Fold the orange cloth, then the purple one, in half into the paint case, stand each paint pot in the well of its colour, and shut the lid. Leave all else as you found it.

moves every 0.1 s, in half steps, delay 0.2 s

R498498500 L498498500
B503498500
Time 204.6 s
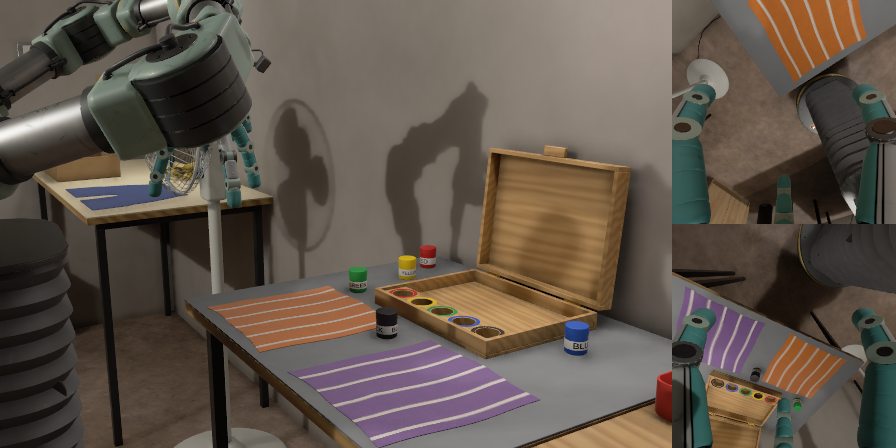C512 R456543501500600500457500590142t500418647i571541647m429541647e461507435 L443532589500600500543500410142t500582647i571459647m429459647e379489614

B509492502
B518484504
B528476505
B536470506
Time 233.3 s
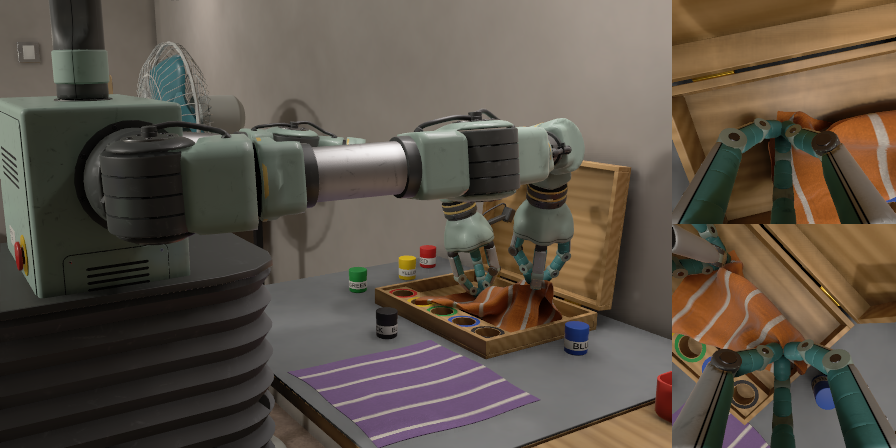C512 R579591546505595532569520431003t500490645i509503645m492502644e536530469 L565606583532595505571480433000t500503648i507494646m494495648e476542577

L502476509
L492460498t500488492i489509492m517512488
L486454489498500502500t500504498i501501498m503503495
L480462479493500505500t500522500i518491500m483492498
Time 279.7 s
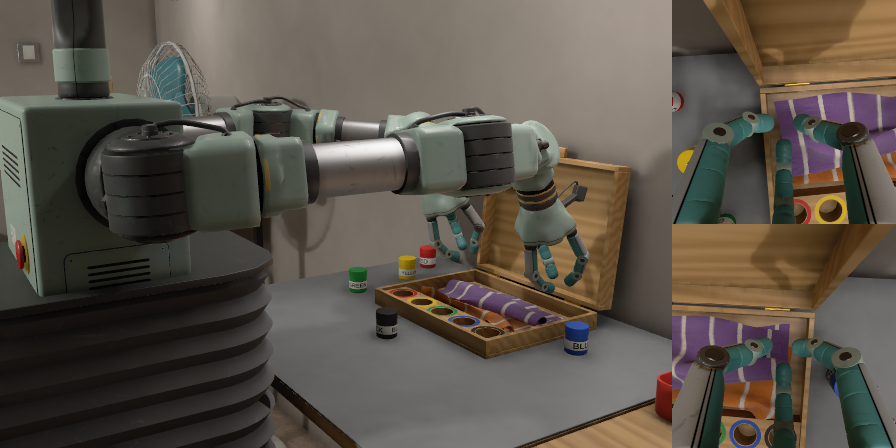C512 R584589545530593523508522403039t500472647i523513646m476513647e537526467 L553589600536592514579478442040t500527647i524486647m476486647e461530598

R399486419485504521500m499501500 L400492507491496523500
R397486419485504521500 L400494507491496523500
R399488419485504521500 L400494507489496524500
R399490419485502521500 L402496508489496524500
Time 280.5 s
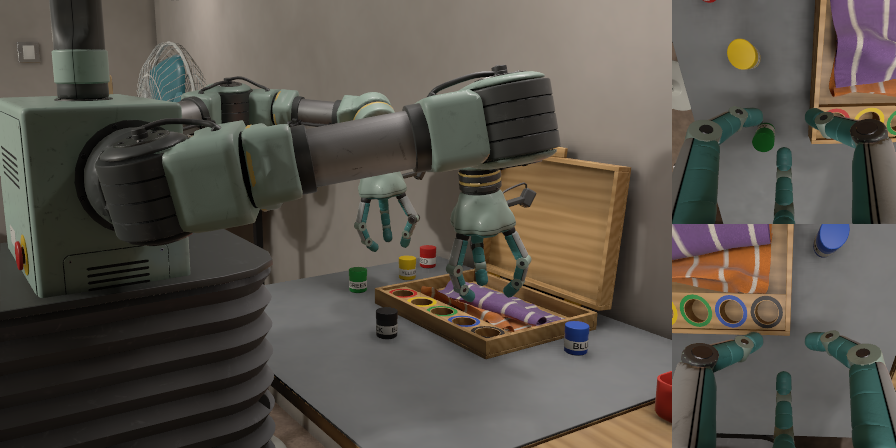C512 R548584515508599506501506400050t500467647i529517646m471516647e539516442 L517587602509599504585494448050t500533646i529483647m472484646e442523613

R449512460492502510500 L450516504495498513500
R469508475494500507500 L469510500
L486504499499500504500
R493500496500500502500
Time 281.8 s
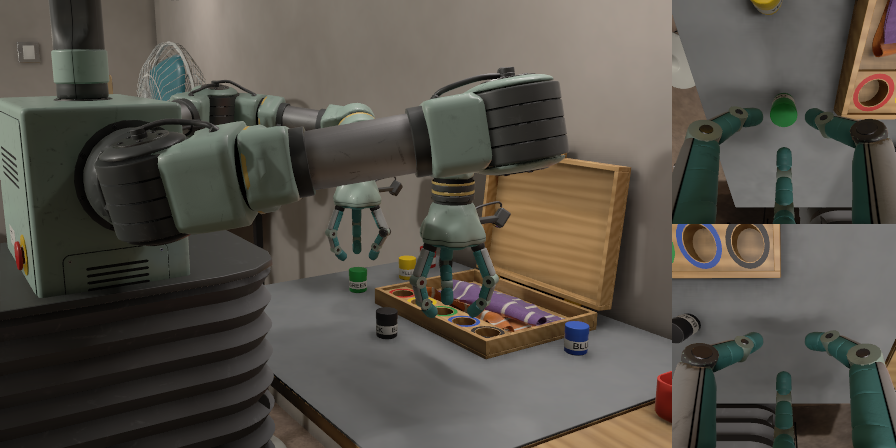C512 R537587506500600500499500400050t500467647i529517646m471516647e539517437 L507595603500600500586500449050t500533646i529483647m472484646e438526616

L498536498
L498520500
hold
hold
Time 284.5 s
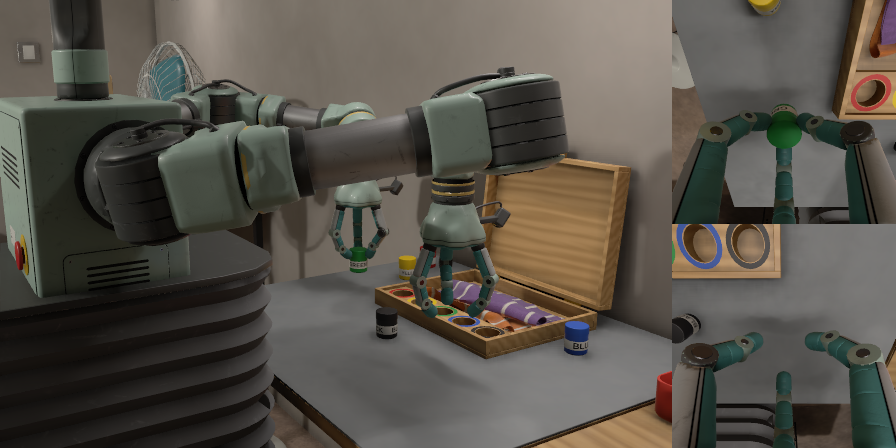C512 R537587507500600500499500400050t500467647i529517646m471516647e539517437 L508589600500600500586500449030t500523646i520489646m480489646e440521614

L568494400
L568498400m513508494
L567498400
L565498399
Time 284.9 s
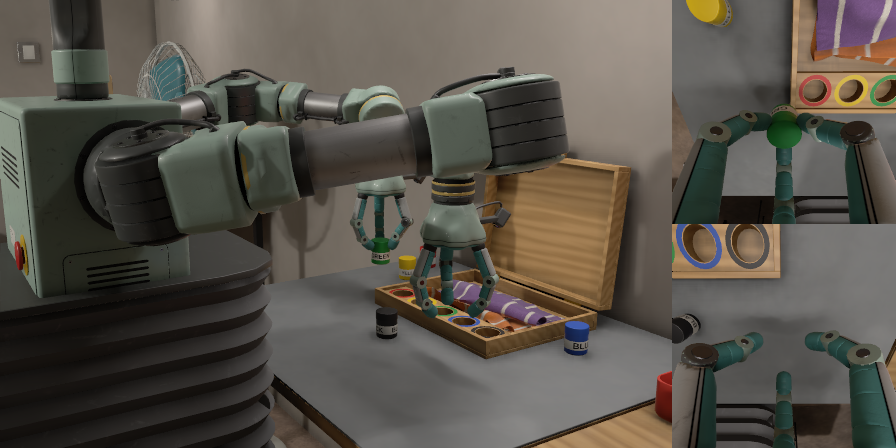C512 R537587506500600500499500400050t500467647i529517646m471516647e539517437 L520585584500600500586500449030t500523646i520489646m480489646e455520603

L567498400
L566500404
L557512416
L543526434
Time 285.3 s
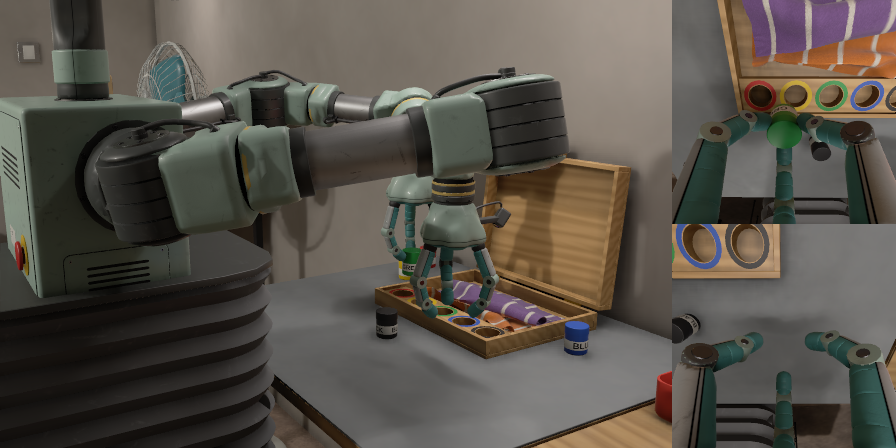C512 R537587506500600500499500400050t500467647i529517646m471516647e539517437 L533585566500600500586501449030t500523646i520489646m480489646e469520588

L525534460
L510532482
hold
L496506501
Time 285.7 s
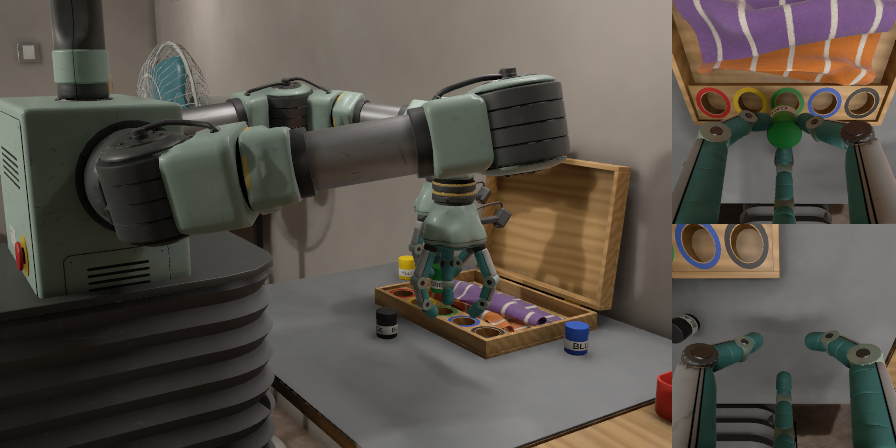C512 R537587506500600500499500400050t500467647i529517646m471516647e539517437 L541589555499600501586501449030t500523646i520489646m480489646e475523580

L496498501
hold
hold
hold
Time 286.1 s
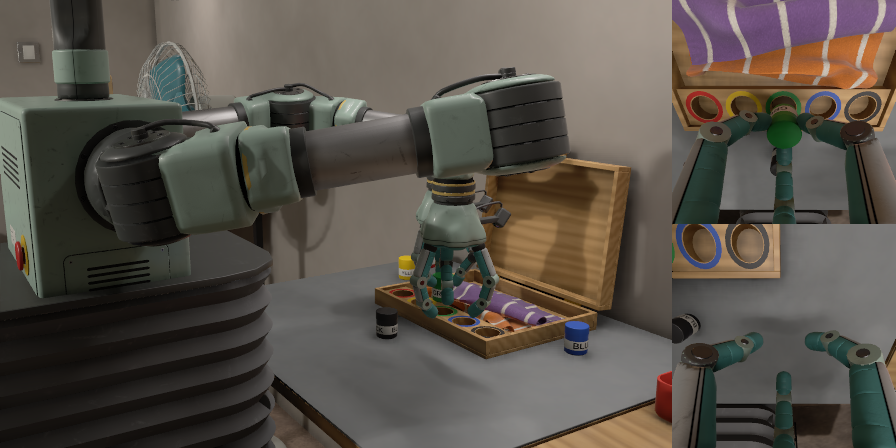C512 R537587506500600500499500400050t500467647i529517646m471516647e539517437 L541592554500600501586500449030t500523646i520489646m480489646e475525579

hold
L495498503i486510493
hold
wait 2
L496506501
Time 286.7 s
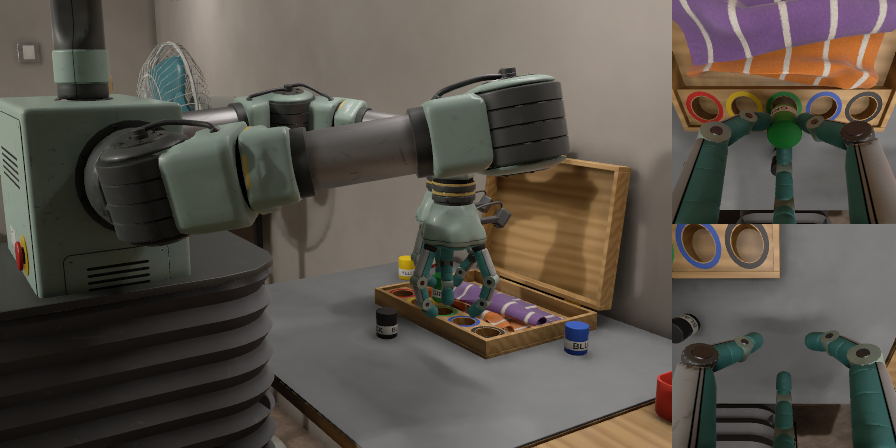C512 R537587506500600500499500400050t500467647i529517646m471516647e539517437 L541592555500600501586500449030t500523646i520489646m480489646e475525580

L496518501498500500500
L496532501
L496538501
L496538501
L496528499t500491496i489507495m510506495
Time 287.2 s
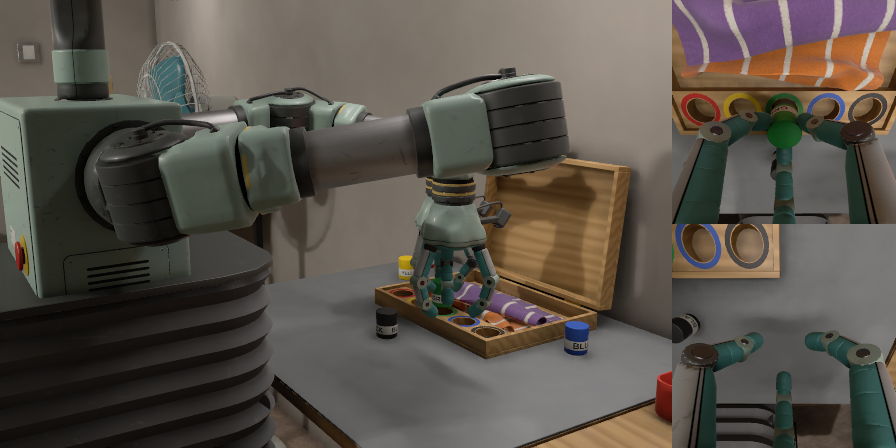C512 R537587506500600500499500400050t500467647i529517646m471516647e539517437 L541595555500600500586500449030t500523646i520489646m480489646e475527580

L496516499t500497499i496502499m503502499
Lt500501500i501500500m499500500
Lt500502500i502499500m498499500
Lt500503500i503499500m497498500
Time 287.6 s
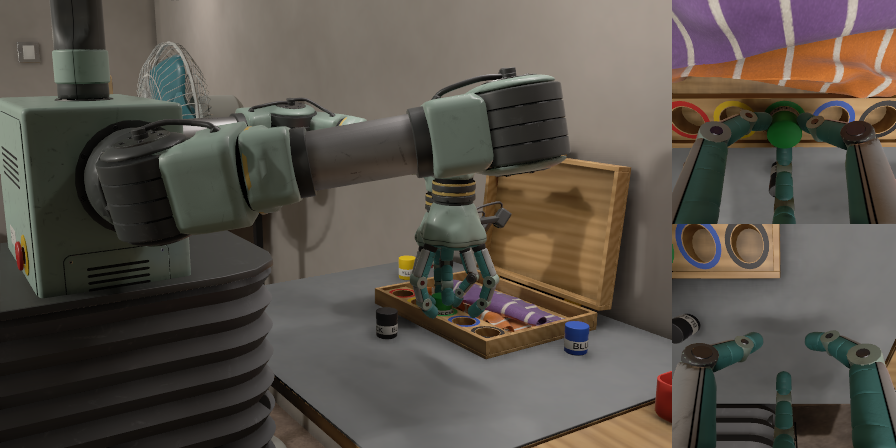C512 R537587506500600500499500400050t500467647i529517646m471516647e539517437 L541601555500600500586500449031t500524646i520489646m479489646e475532580

Lt500504500i504498500m497498500
Lt500505500i504497500m496497500
hold
Li502498500
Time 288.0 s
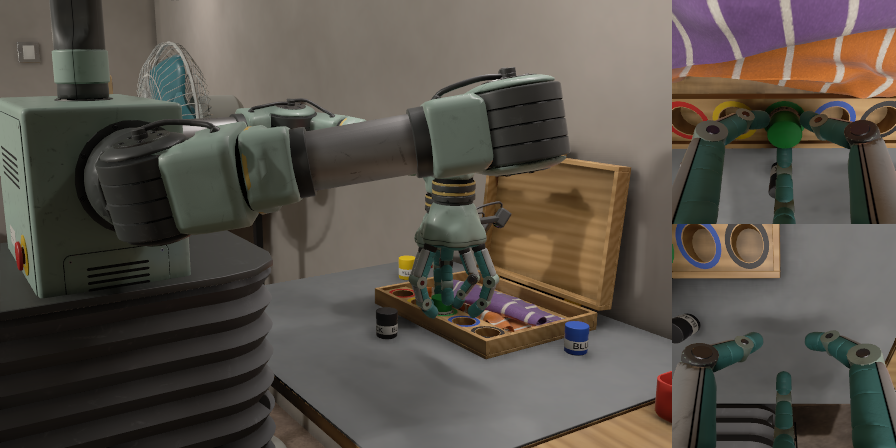C512 R537587506500600500499500400050t500467647i529517646m471516647e539517437 L541601555500600500586500449040t500529646i524487646m476487646e475532580

hold
Lm499499500
hold
L498494502
L498486502e503504497
R496496501 L498470502t500502500i502498500m498499500
R492498509 L495446505
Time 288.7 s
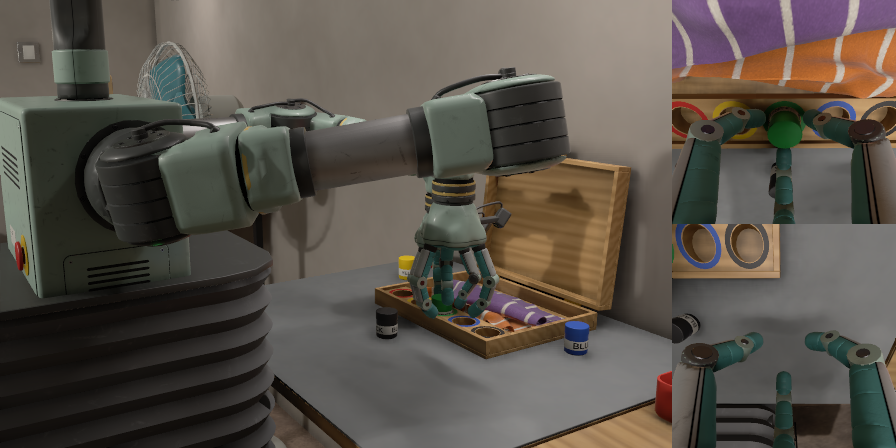C512 R537587506500600500499500400050t500467647i529517646m471516647e539517437 L541601555500600500586500449045t500531646i526485646m473484646e475531580

R485500521 L495428515
R473504541 L489438551500500498500
R462506561 L485464587501500496500
R452508582 L482488615503498497500
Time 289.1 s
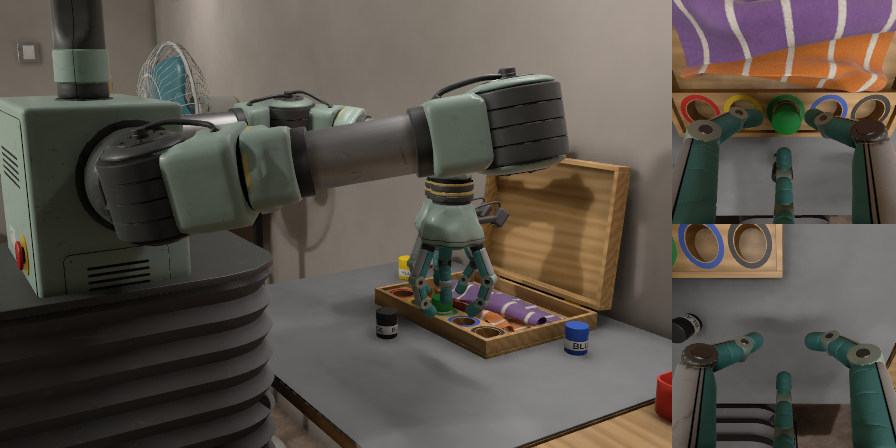C512 R536588508500600500499500400050t500467647i529517646m471516647e540517440 L541591556500600500586500449050t500533646i528483646m472484646e473525582

R445508595 L482500621503500497500
R442510600 L482502621503500497500
R442512598500500500500 L483502619503500495500
R445518595 L483502619503500495500
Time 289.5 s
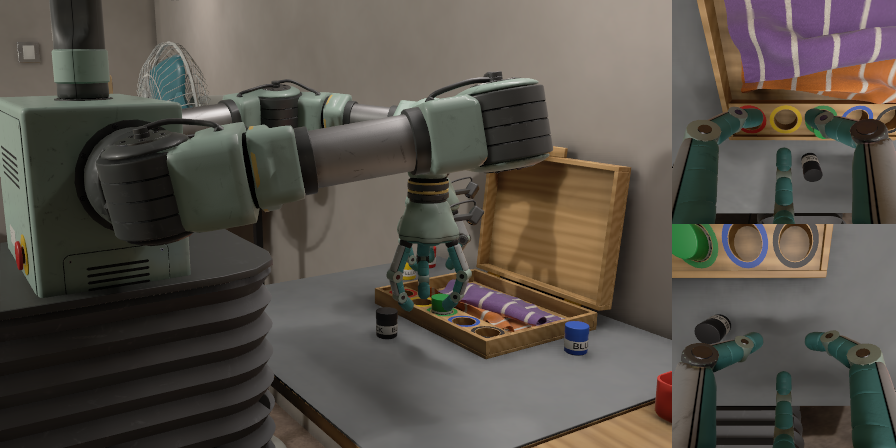C512 R527589523500600500499500400050t500467647i529517646m471516647e538519457 L538589577502600501586498449050t500533646i528483646m472483646e467524592

R449526583 L482504621503500495500
R465540558 L482504621503500495500
R482550529 L483504617503500495500
R492548507 L483502607503500495500
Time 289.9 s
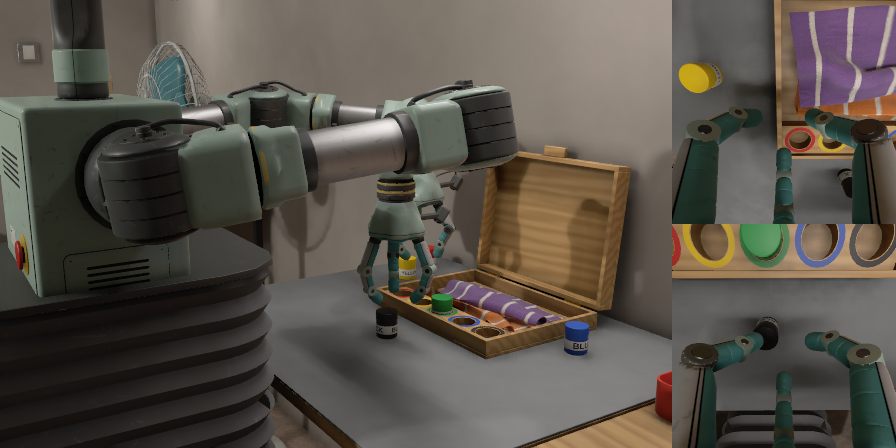C512 R518594540500600500499500400050t500467647i529517646m471516647e534523474 L535590599506600502586496449050t500533646i528483646m471483646e461525599

R498536498t500505500i497498500m504498500 L486500593
R499518496t500512500i490494500m510494500 L487498571503500497500
R499508496t500512500m510494500 L490498545
R498500498i490494500m510494500 L493498521
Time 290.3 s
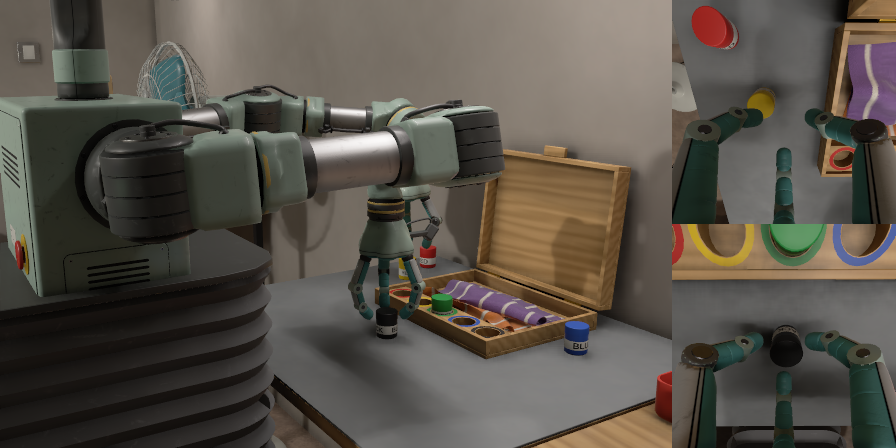C512 R516601543500600500499500400049t500468647i528516646m472516647e533527476 L533591617508600503586495449050t500533646i528483646m471483646e459527601

Rt500501500i501500500m505497500
Rt500505498i494496497m506497497
Rt500510495i487493493m512493493
Rt500513494i484491492m514492492
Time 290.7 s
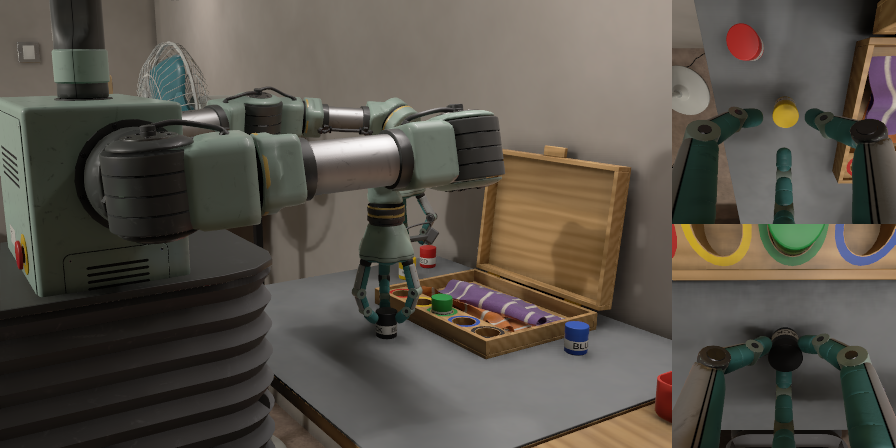C512 R516602543500600500499500400032t500477647i522513647m480512648e533528476 L532591624509599504586494449050t500533646i528483646m471483646e459528600

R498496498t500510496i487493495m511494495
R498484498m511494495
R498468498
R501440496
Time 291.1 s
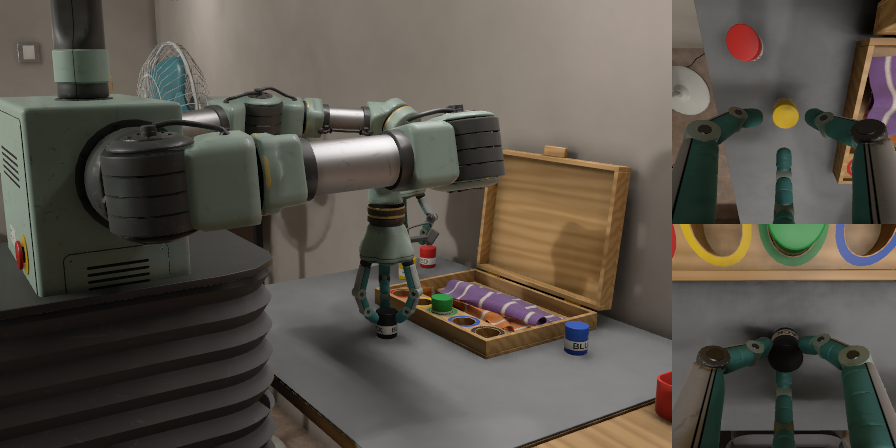C512 R516603543500600500499500400030t500478646i521512646m480511646e533528476 L532591624509599504586494449050t500533646i528483646m471483646e459528600

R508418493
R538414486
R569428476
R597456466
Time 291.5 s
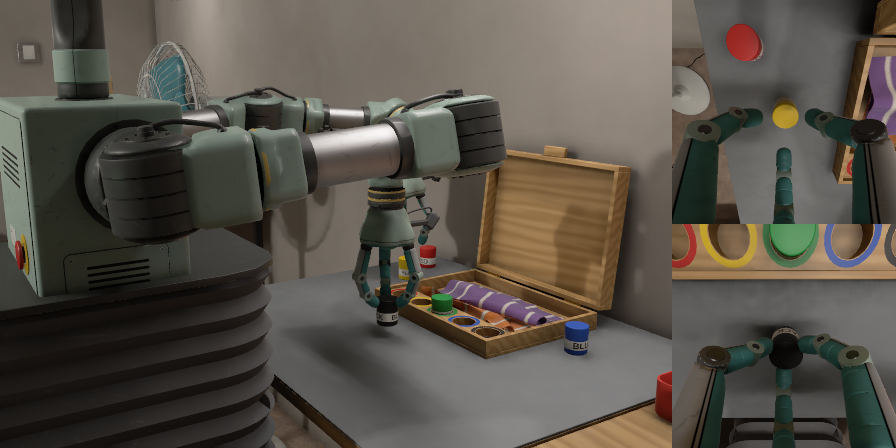C512 R517592542500600500499500400029t500479646i521512647m480511646e534520474 L532591624509599504586494449050t500533646i528483646m471483646e459528600

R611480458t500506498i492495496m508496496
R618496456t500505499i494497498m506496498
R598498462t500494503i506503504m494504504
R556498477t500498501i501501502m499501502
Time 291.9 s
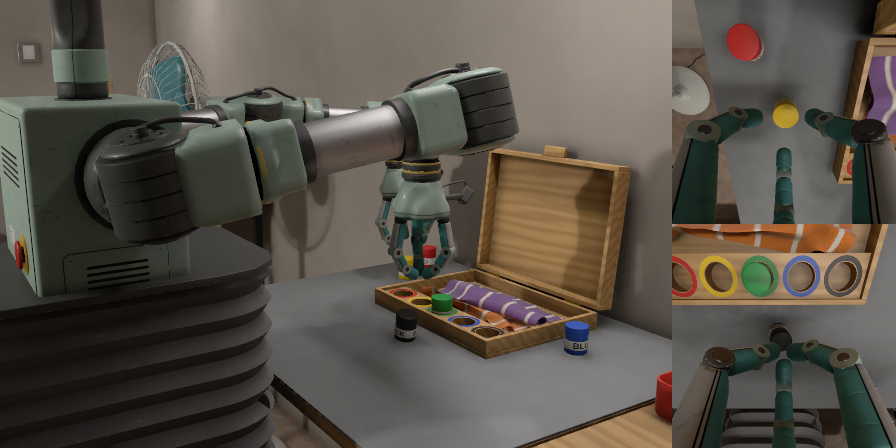C512 R535585536500600500499500400005t500488643i509505641m491505641e536516465 L532591624509599504586494449050t500533646i528483646m471483646e459528600

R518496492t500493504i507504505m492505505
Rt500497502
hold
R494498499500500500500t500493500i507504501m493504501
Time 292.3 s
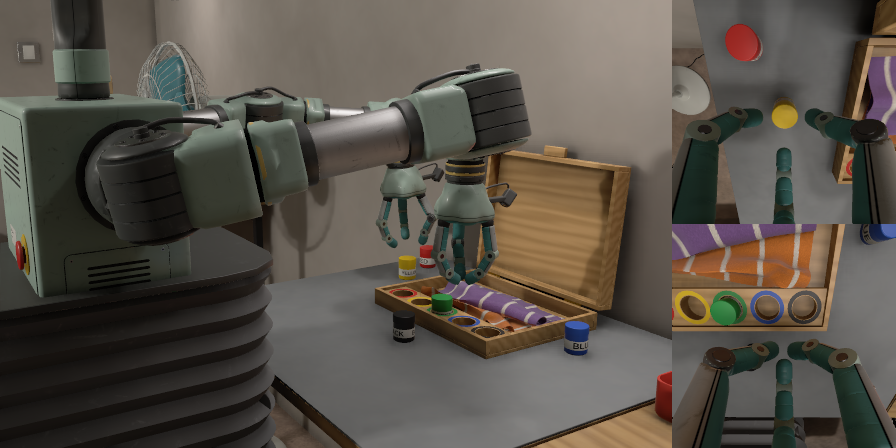C512 R545585533499600500499500400011t500485645i511507644m489507644e536516463 L533591623509599504586494449050t500533646i528483646m471483646e459528600

R485502501t500485500i513508500m487507500
R468508505t500485500i513508500m487507500
R442516512t500490500
R431520516
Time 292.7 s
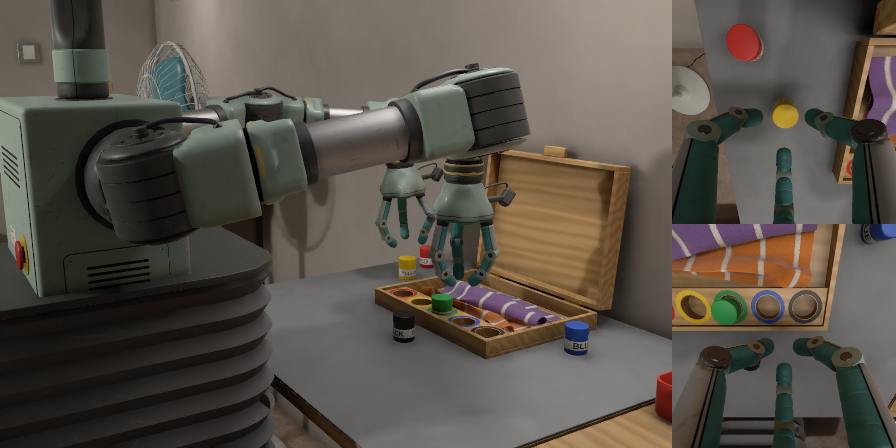C512 R544585533500600500499500400029t500477646i519511647m481511646e536516463 L532591624509599504586494449050t500533646i528483646m471483646e459528600

R448514511i502501500
R474506505
hold
hold
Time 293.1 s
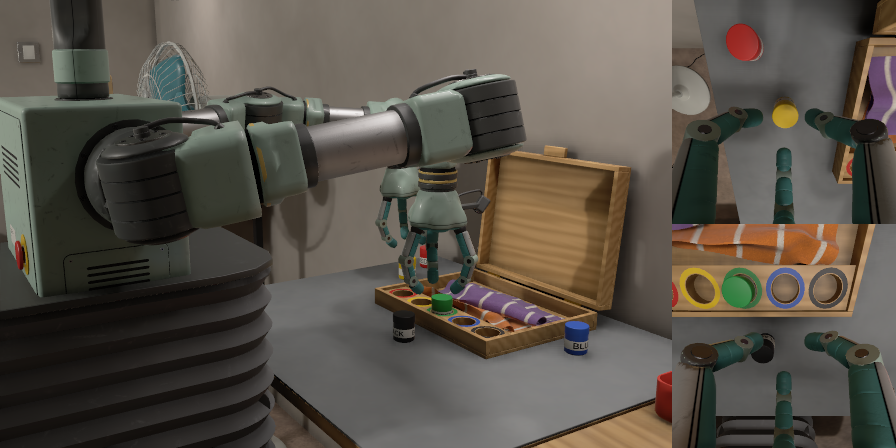C512 R534588536500600500499500400050t500467646i528517647m472516646e536518466 L532591624509599504586494449050t500533646i528483646m471483646e459528600

hold
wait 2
R490502500
R455518509
R429536515
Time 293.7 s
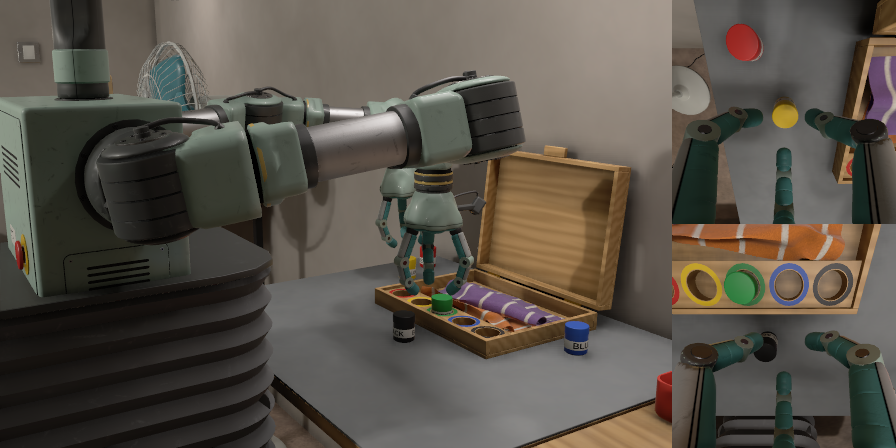C512 R534588536500600500499500400050t500467646i528517647m471516647e536518466 L532591624509599504586494449050t500533646i528483646m471483646e459528600

R435554515
R464560507
R485552501
R497538497
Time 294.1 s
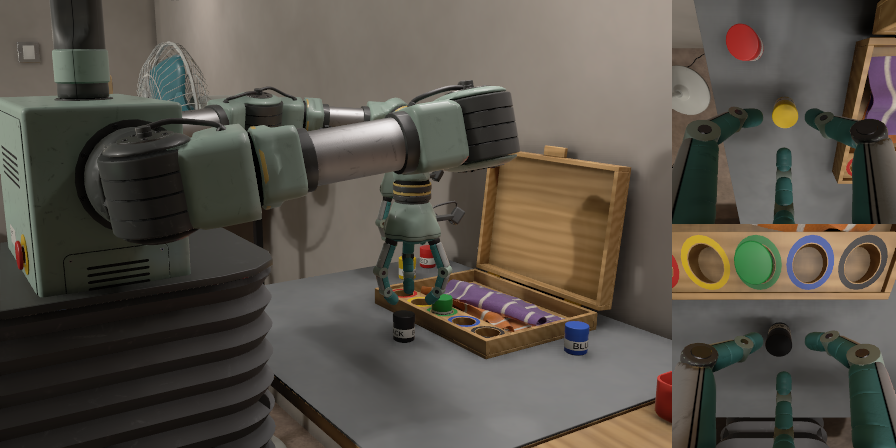C512 R524596538500600500499500400050t500467646i529517647m471516646e535524470 L532591624509599504586494449050t500533646i528483646m471483646e459528600

R498518498
hold
hold
Rt500506500i495497500m505497500
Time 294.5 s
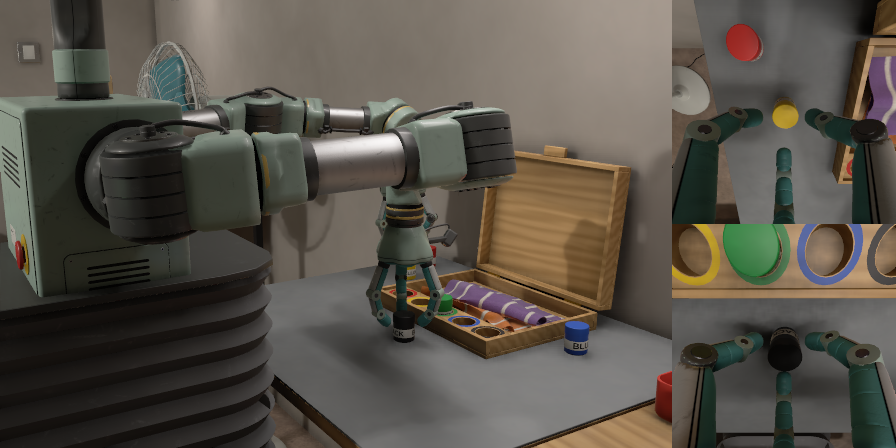C512 R523603538500600500499500400050t500467646i529517647m471516646e535527471 L533591624509599504586494449050t500533646i528483646m471483646e459528600

R498498498t500512500i490494500m510494500
Rt500512500i490494500m510494500
hold
Rt500502499i495497498m504498498
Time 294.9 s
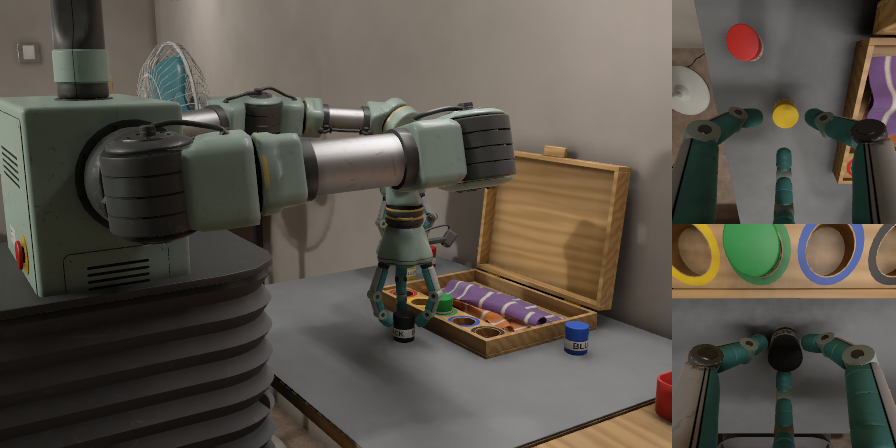C512 R523603538500600500499500400033t500476647i522513647m478512647e535527471 L532591624509599504586494449050t500533646i528483646m471483646e459528600

Rt500507496i489493494m510494494
Rt500512494i483490491m516491492
Ri484491491m515492492
Ri485492492
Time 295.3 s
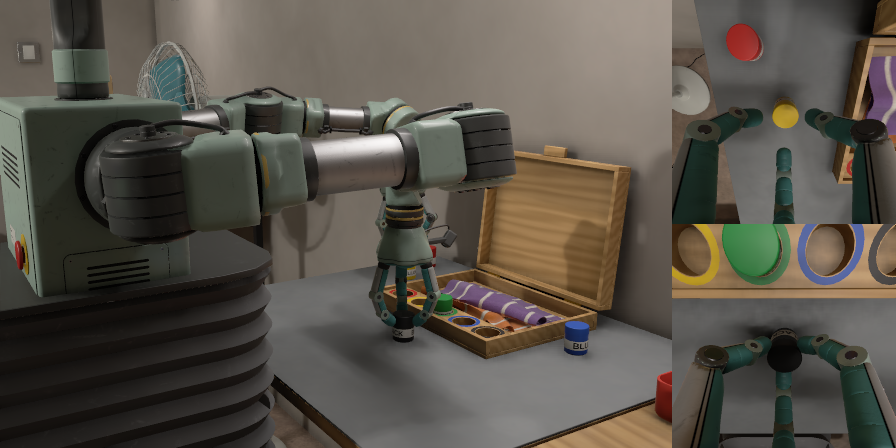C512 R523603538500600500499500400030t500477646i520512646m480511646e535527471 L532591624509599504586494449050t500533646i528483646m471483646e459528600

Rt500511495m514493493
hold
Rt500508497i489493495m511495496
Rt500507497i491494496m510496496
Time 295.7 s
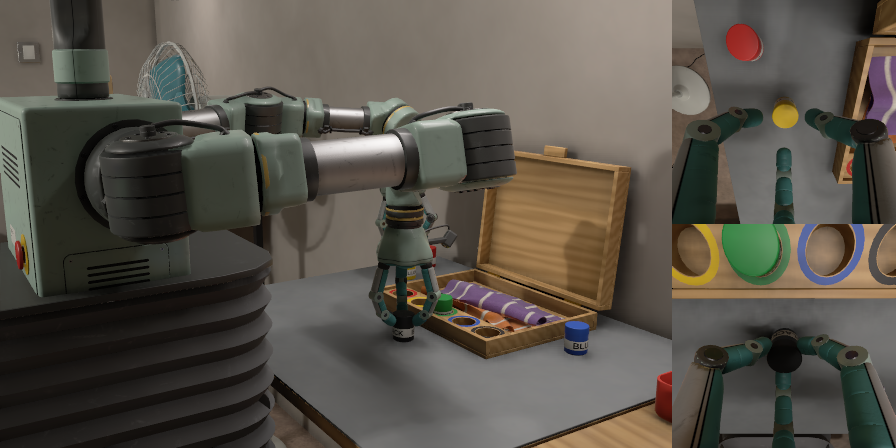C512 R523603538500600500499500400030t500478646i520512646m480511646e535527471 L532591624509599504586494449050t500533646i528483646m471483646e459528600

hold
R498494498
R498486498m509495496
R498470498
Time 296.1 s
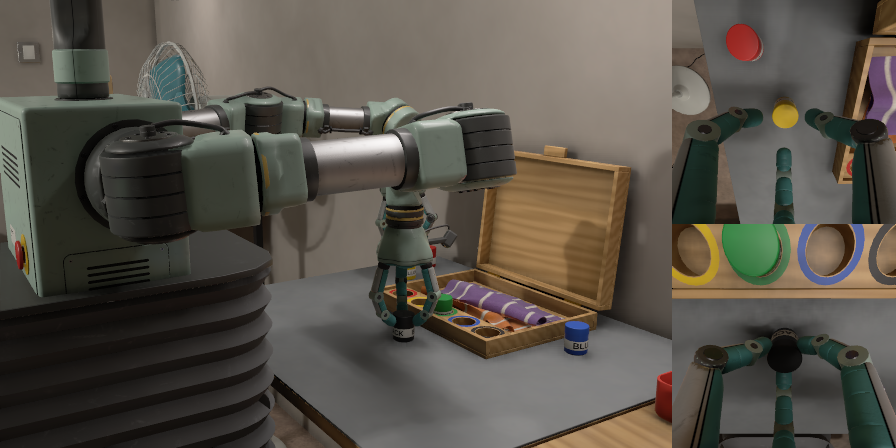C512 R523603538500600500499500400031t500477646i521512646m480512646e535527471 L532591624509599504586494449050t500533646i528483646m471483646e459528600

R500446498
R507426497
R529416490
R553424481
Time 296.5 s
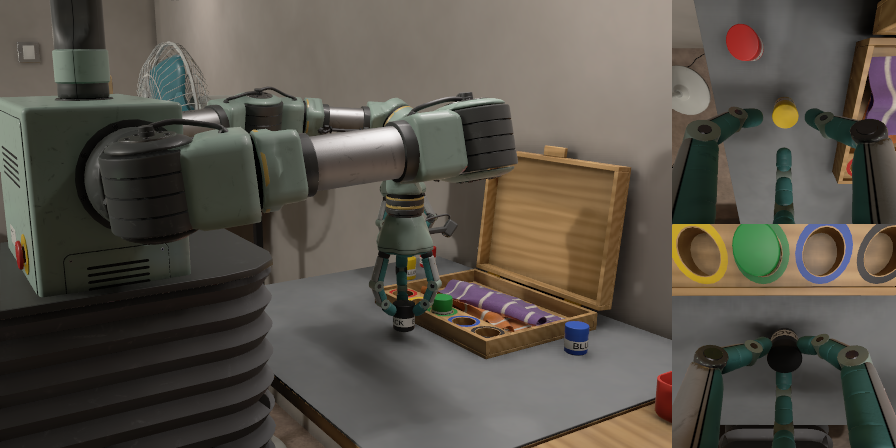C512 R523595538500600500499500400031t500477646i521512646m480511646e535522470 L532591624509599504586494449050t500533646i528483646m471483646e459528600

R582450472i489494495m510495496
R598476470t500509496i488493494m511494495
R610494466t500510496i487492494m513493494
R603502469500500498500
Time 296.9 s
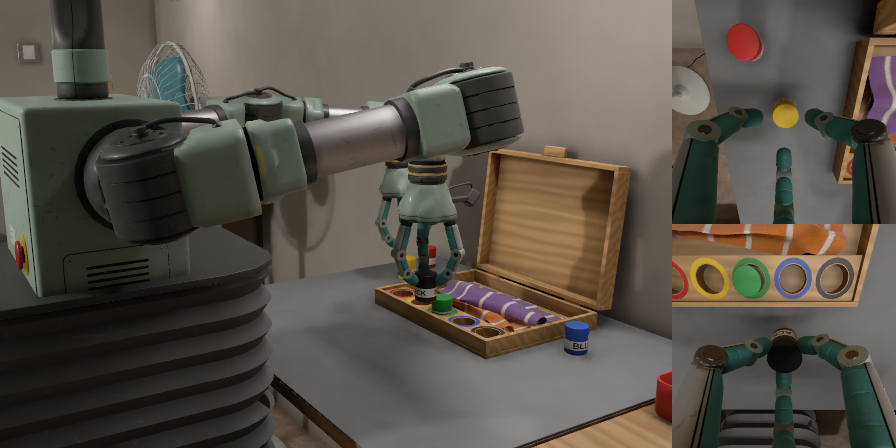C512 R534585535500600500499500400030t500477646i521512646m480511646e536516466 L532591624509599504586494449050t500533646i528483646m471483646e459528600

R586518471
R562530478
R534534487
R513528495
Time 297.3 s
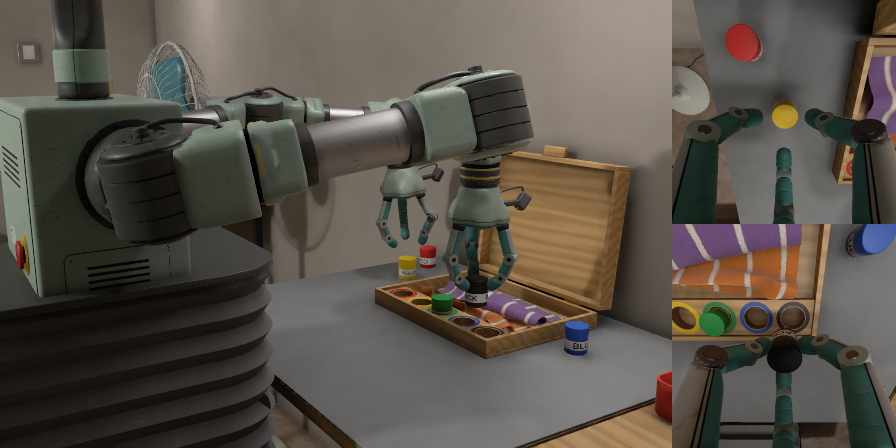C512 R553588530500600500499500400030t500477646i521512646m480511646e537518461 L532591624509599504586494449050t500533646i528483646m471483646e459528600

hold
R498504500
hold
hold
